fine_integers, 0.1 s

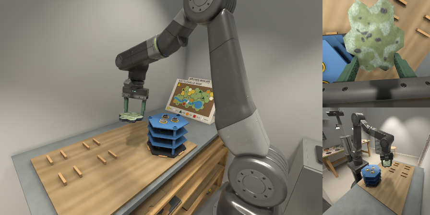R 575 40 196, -1 10 -99, 78 62 6, 68. Base. Camera -3 402 458, 70 -64 -32, -66 -75 5
57512,3994,19629,-13430,-27813,-1385,6844,0,0,0

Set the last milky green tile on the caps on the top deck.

55473,-734,20357,-13754,-27855,-838,6515,-2,15,1
